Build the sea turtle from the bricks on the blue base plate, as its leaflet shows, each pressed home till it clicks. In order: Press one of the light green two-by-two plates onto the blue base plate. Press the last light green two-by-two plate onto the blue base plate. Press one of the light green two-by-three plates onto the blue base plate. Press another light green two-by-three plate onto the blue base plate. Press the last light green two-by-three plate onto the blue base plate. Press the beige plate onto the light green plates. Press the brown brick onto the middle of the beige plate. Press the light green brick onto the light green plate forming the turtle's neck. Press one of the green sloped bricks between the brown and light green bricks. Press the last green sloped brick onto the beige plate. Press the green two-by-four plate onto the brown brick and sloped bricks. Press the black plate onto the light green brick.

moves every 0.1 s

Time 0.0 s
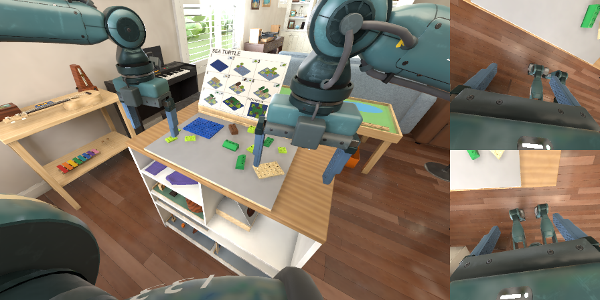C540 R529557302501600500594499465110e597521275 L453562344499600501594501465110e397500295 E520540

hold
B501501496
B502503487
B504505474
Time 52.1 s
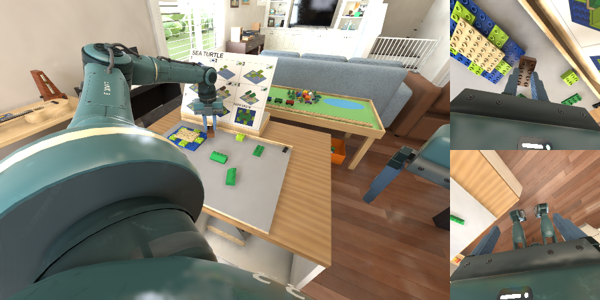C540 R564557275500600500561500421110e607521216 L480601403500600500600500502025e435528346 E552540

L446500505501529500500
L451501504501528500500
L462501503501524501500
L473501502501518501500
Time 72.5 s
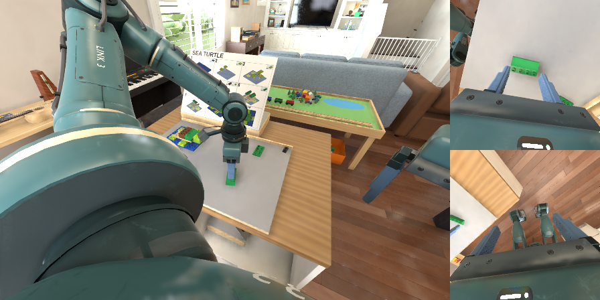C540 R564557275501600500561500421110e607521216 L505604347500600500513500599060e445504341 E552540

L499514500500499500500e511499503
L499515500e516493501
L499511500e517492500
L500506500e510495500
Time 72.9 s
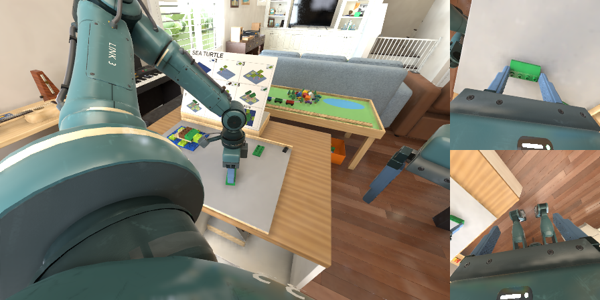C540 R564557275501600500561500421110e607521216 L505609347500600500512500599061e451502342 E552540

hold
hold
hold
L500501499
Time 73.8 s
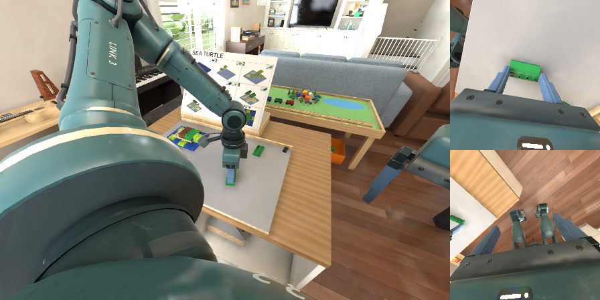C540 R564557275500600500561500421110e607521216 L505609347500600499513501599061e451501341 E552540

hold
L500500500500500500489
L500500500
L500494500
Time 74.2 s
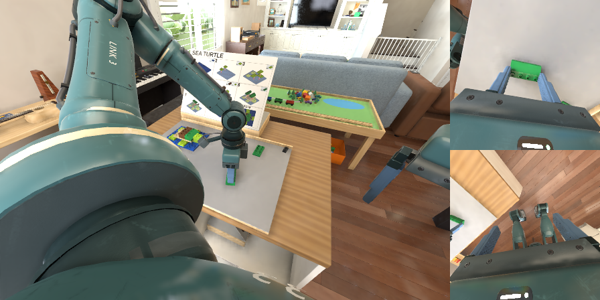C540 R564557275501600500561499421110e607521216 L505609347500600500513500599057e451501341 E552540

L500484500500501500500
L494475506500503500490
L484470518500504500500
L472476531500505500500
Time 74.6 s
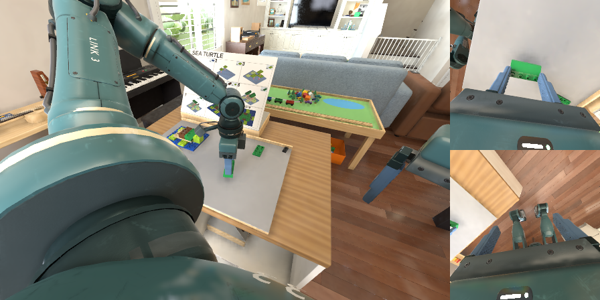C540 R564557275500600500561500421110e607521216 L502600350500600500516500599056e443499337 E552540

L462488542500506500500e466508488
L457498548500507500500e473510491
L456501550500508500500e479512494
L455501550501508501500e483513497
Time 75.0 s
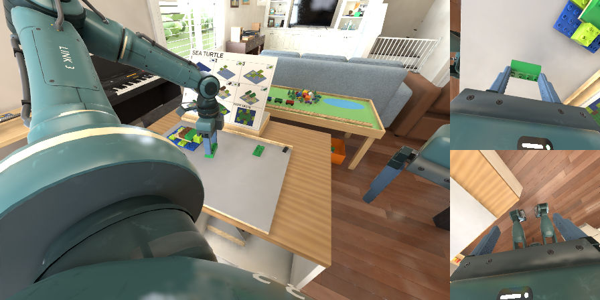C540 R564557275500600500561500421110e607521216 L485596369501600499526500597056e430504333 E552540

L455500550501508501500e487514500
L455500551501508500500e491516503
L455501551501508500500
L456500550501507501500
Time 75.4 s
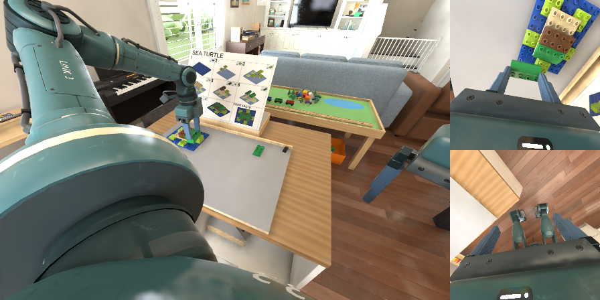C540 R564557275500600500561500421110e607521216 L466596390501600499537500593056e425511334 E552540

L459500547501506501500
L466501539501506500500
L474502530501505500500
L483502519501503501500
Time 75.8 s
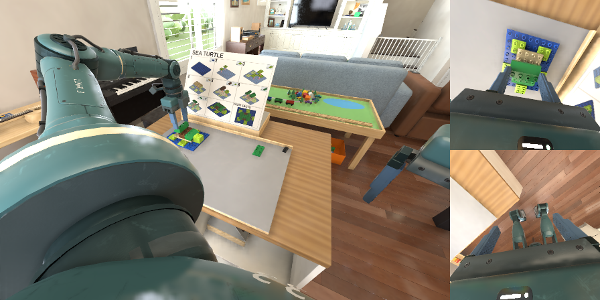C540 R564557275501600500561500421110e607521216 L451597407501600499545500589056e425523339 E552540

hold
L499500502
hold
hold
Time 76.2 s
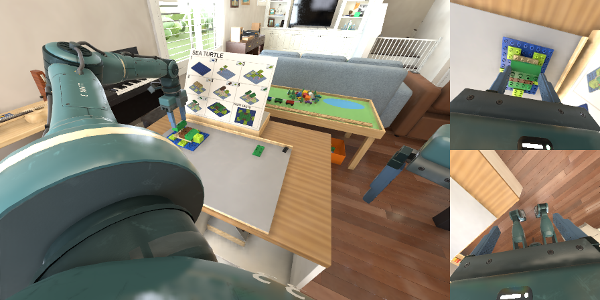C540 R564557275501600500561500421110e607521216 L449597409500600500545500589056e426525339 E552540

L499502501500501500500
L498504501500502500500
L499508501
L500510500
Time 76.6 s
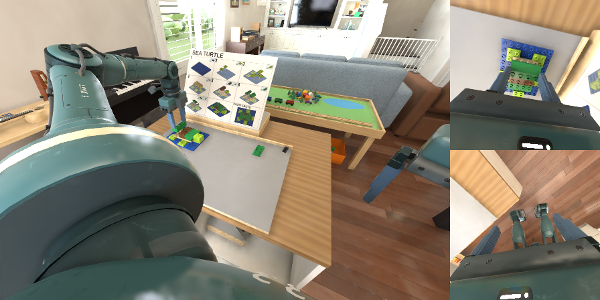C540 R564557275501600500561500421110e607521216 L449599409500600500547500588056e426526340 E552540

L501511499
L502509499
L502507499
L501505500
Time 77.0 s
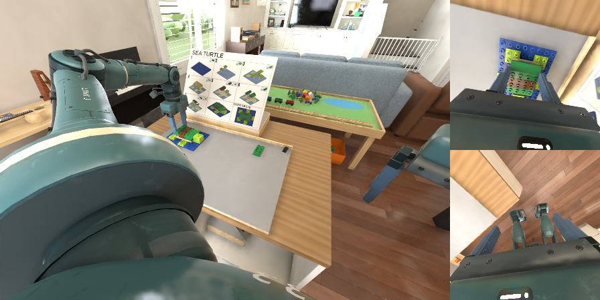C540 R564557275501600500561499421110e607521216 L449603409500600500547500588056e425528340 E552540

hold
hold
hold
L501501500e501497500
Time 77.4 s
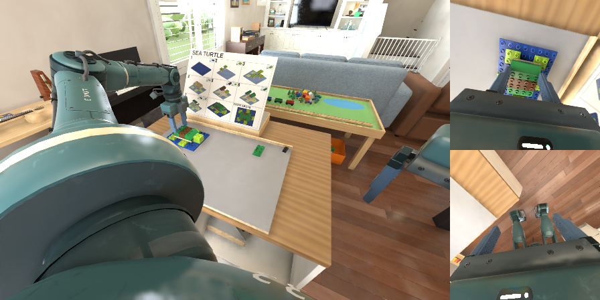C540 R564557275501600500561500421110e607521216 L449603409500600500547500588056e425528340 E552540

L501503500e502499502
L501507500
L500511500
L500516501
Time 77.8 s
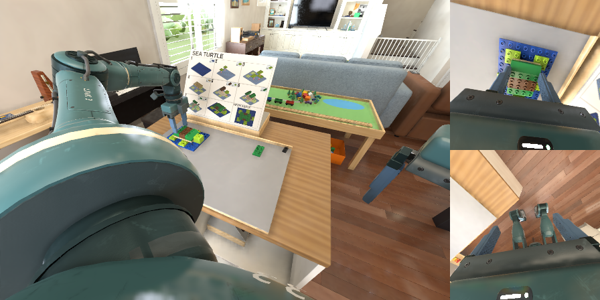C540 R564557275500600500561500421110e607521217 L449604409500600500547500588056e426528341 E552540

L500521501
L500520501
L500518500
L500509500
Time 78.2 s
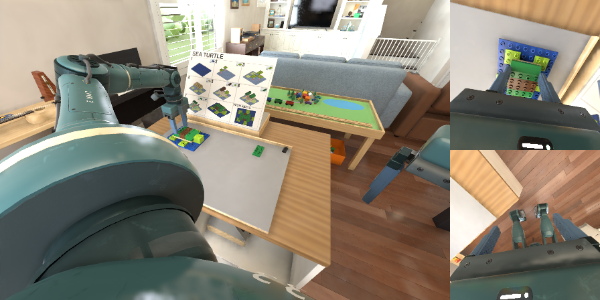C540 R564557275500600500561500421110e607521217 L449605409499600500547500588057e426530342 E552540

L500501500
L500499500
hold
hold
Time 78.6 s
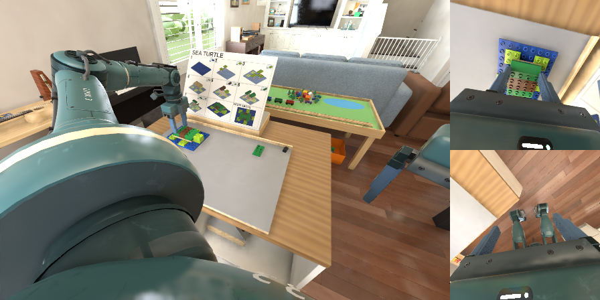C540 R564557275501600500561499421110e607521216 L449604409500600500547500588056e426528340 E552540

hold
hold
L500499500
L500498500
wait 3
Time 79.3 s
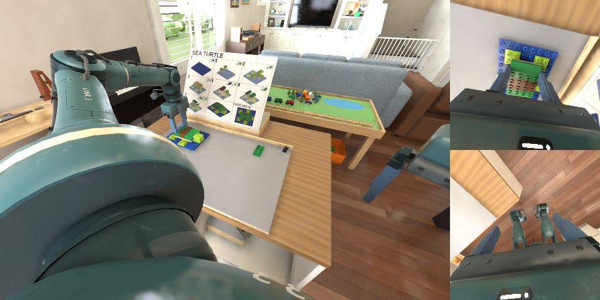C540 R564557275501600500561499421110e607521216 L449604409500600500547500588056e426528340 E552540

L500499500500500500510
L500499500500500500504
hold
hold
L503498499
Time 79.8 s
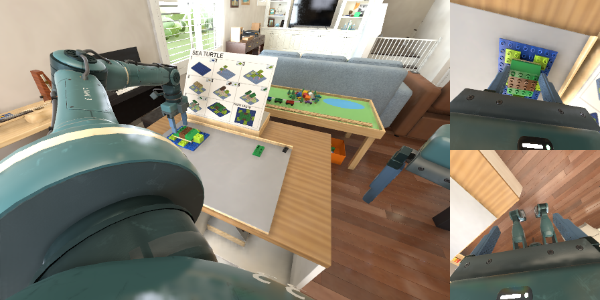C540 R564557275501600500561499421110e607521216 L449604409500600500547500588060e426528340 E552540

L507492498
L518489494
L532493489e504493501
L544497486e508495504
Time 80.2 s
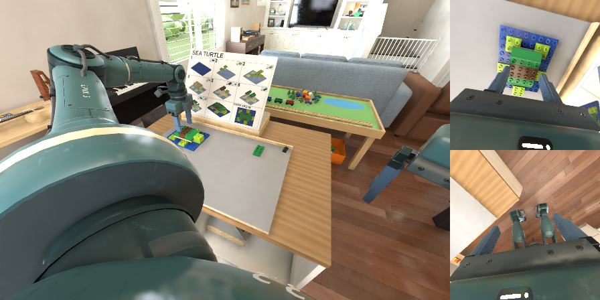C540 R564557275501600500561499421110e607521216 L457600406500600500547500588060e427525340 E552540

L552499484e513496507
L556500482e519491509
L557500482e527485511
L557500482e533481511
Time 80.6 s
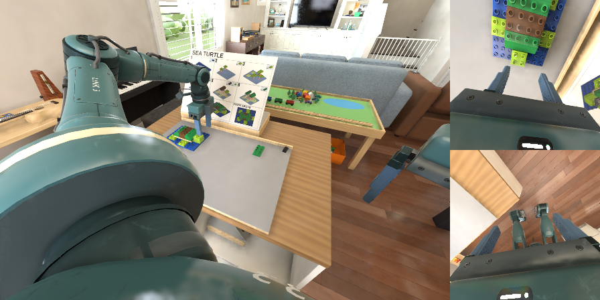C540 R564557275501600500561499421110e607521216 L480600399499600500547500588060e435521344 E552540

L558500482
L557500482
L557500482499499500500
L557500482
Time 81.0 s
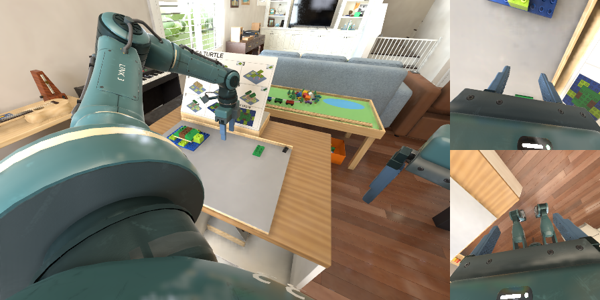C540 R564557275501600500561499421110e607521216 L505600391499600500547500588060e452514348 E552540

L557499483
L555501484
L549506485
L537512489
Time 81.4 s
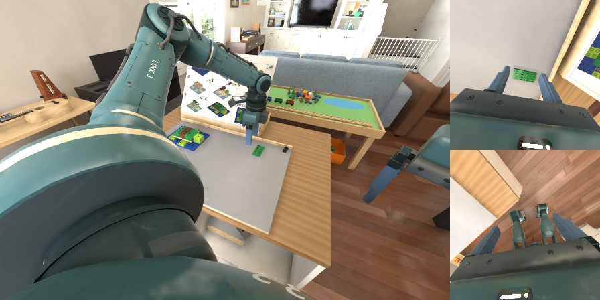C540 R564557275501600500561499421110e607521216 L528601384499600500546501589060e471512349 E552540

L522516494
L510514497
L502508499
hold
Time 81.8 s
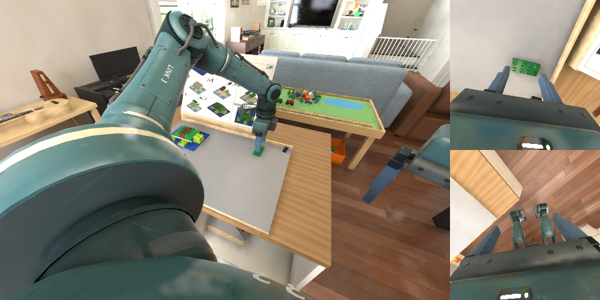C540 R564557275501600500561499421110e607521216 L534607382500600500546500589060e478514349 E552540

hold
hold
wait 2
L500500501
hold
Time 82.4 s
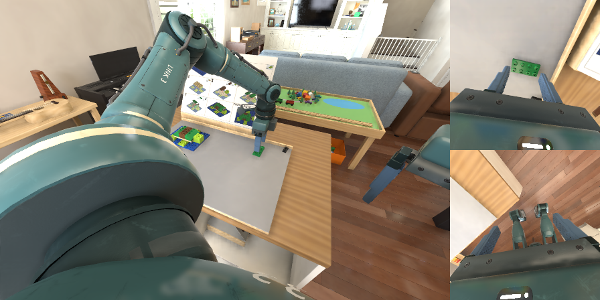C540 R564557275500600500561500421110e607521216 L534607383500600500546500589060e477514349 E552540

hold
hold
L499508500
L499515500
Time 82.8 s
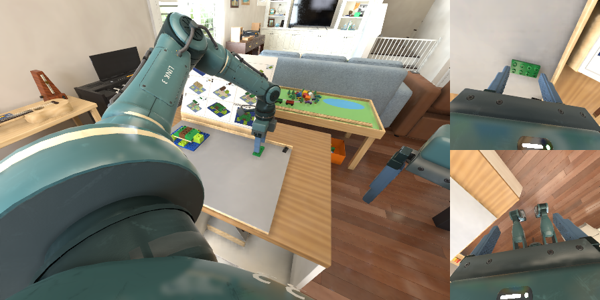C540 R564557275501600500561500421110e607521216 L533609383500600500546500589060e478515349 E552540

L499516500500499500500
L500511500
L500506500
hold
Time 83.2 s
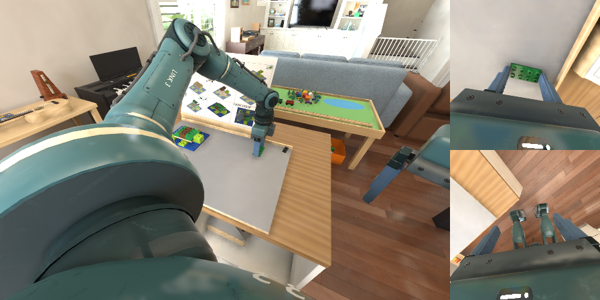C540 R564557275501600500561500421110e607521217 L533612383500600500546500589060e479517350 E552540

hold
L500503500500500500489
hold
hold
hold
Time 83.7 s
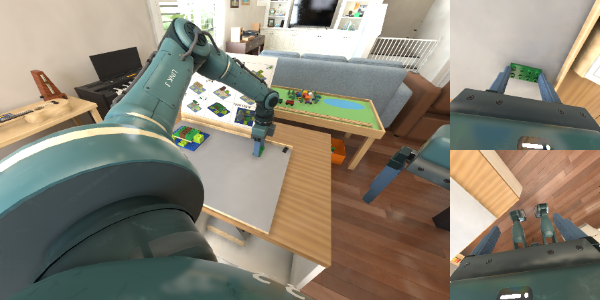C540 R564557275501600500561500421110e607521216 L533612383500600500546500589057e479517350 E552540

L499501500499501500500
L499491500500504500490
L497479501500508500500
L487468504500515500500
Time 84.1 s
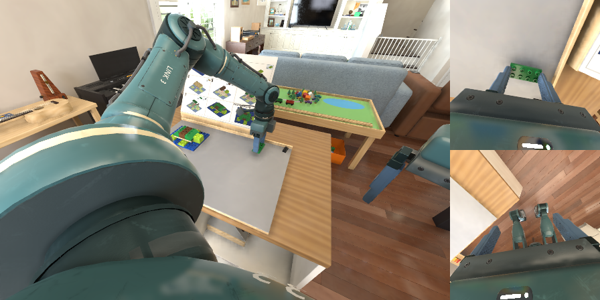C540 R564557275500600500561500421110e607521216 L532607383500600500553500585057e477515349 E552540

L473467508500521500500
L456478513500526500500
L444492517500530500500
L438500518500533500500
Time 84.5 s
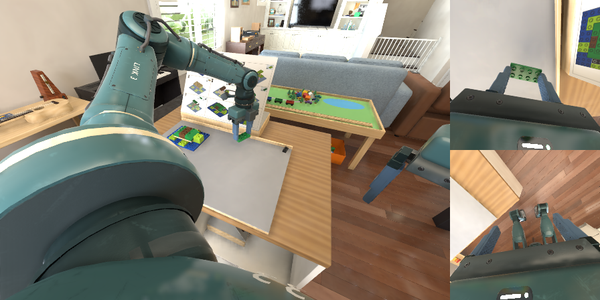C540 R564557275500600500561500421110e607521216 L513599389500600500582500557057e458514349 E552540

L437501519500535500500
L437500519501536500500
L437500520501536500500
L437500520501535500500
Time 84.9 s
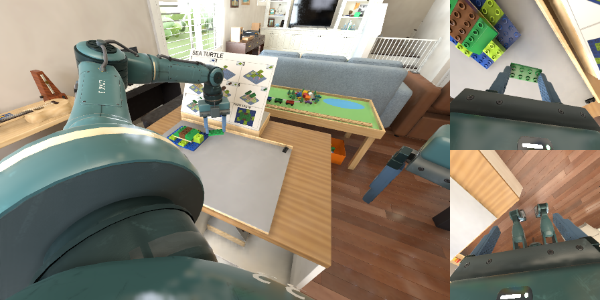C540 R564557275500600500561500421110e607521216 L486599397501600500600499509057e436525345 E552540

L437499520501534501500
L441499518502532501500
L447500516501528501500
L457502513501523501500
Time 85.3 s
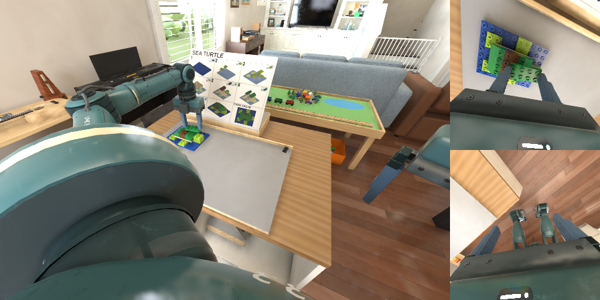C540 R564557275500600500561500421110e607521216 L462599404501600500594499465057e424548340 E552540

L468500510501518502500
L482499505501510501500
L494499502500504501500
hold
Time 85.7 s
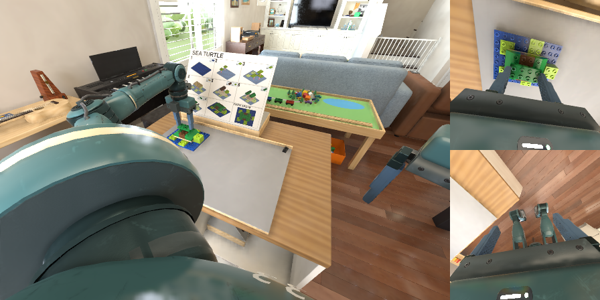C540 R564557275500600500561500421110e607521216 L456599405500600500588500453057e423552338 E552540

L500499501
hold
L500503500500499500500
L500506500500498500500
L500508500
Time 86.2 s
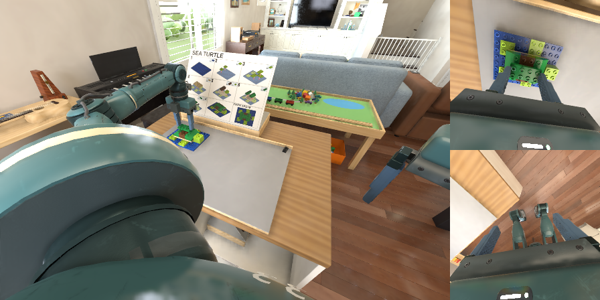C540 R564557275501600500561500421110e607521216 L456600405500600500589500454057e423552339 E552540

L500507500
hold
hold
hold
L500502499
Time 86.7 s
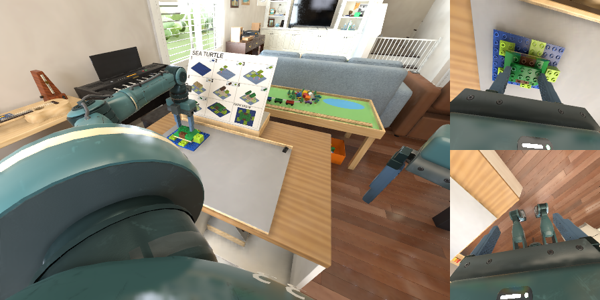C540 R564557275501600500561500421110e607521216 L456602405499600500589501455057e423552339 E552540

hold
L500506499
L500510499
L500515499
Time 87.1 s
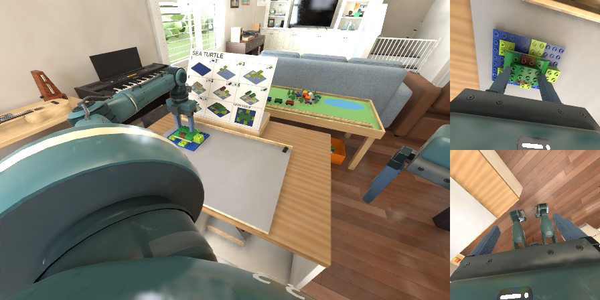C540 R564557275500600500561500421110e607521217 L456602406499600501589501455057e423553339 E552540

L500520499499500499500
L500519499
L500516499
L500508499
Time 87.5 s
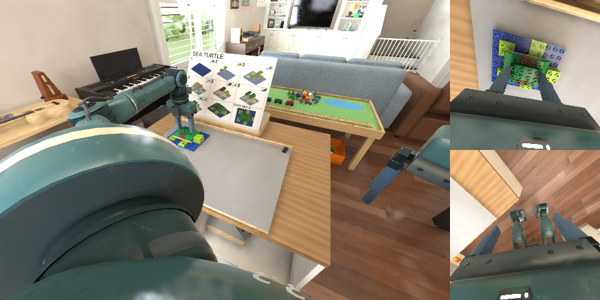C540 R564557275500600500561500421110e607521217 L456603406499600501589501455057e423554339 E552540

L500500499
L500498499
hold
hold
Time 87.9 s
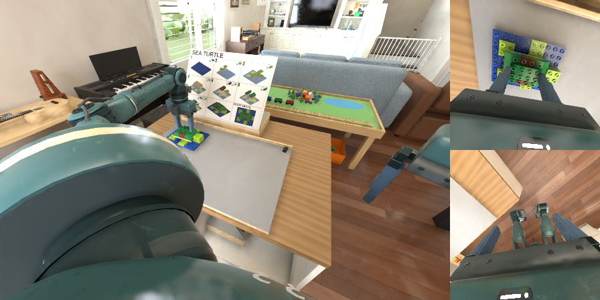C540 R564557275501600500561499421110e607521216 L456603405500600500589500455057e423554338 E552540

hold
L500499500500500500510
L500499500500500500505
hold
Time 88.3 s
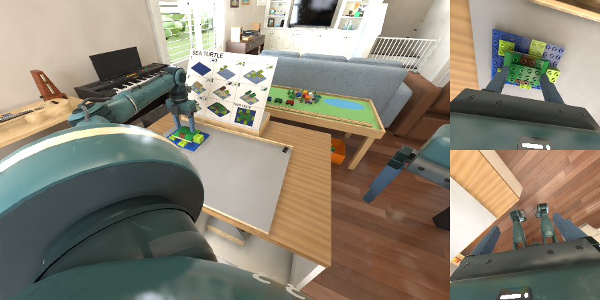C540 R564557275501600500561500421110e607521216 L456602405500600500589500455062e423554338 E552540

hold
Le502507500
Le503510500
L502498500e504508501
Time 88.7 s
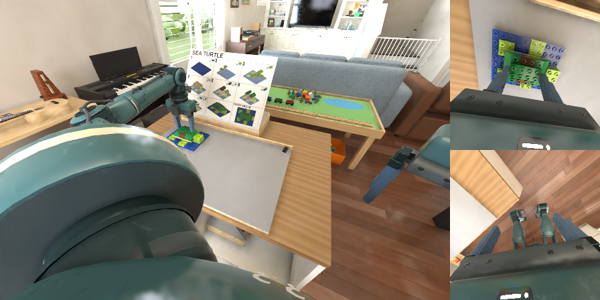C540 R564557275500600500561499421110e607521216 L456602405500600500589500455062e423556338 E552540

L507492499
L518489496500501500500
L534492493e508492508
L545497491500502500500e513494510
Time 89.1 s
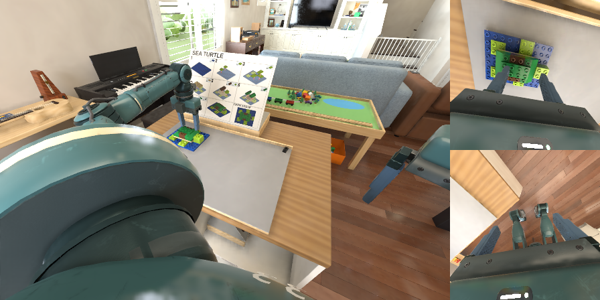C540 R564557275501600500561499421110e607521216 L464599403500600500589500454062e426554340 E552540

L547499491
L545499491500502500500
L548501490500502500500
L556500490500503500500e538521512
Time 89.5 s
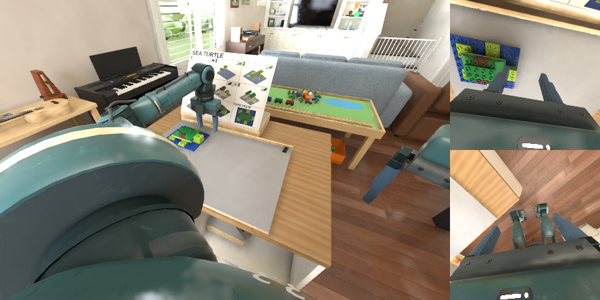C540 R564557275501600500561499421110e607521216 L484599399500600500588500452062e436560344 E552540

L562499489500503500500e542515512
L562499488500503500500e543507512
L562499488500503499500e544504510
L562500488500503499500e545501508
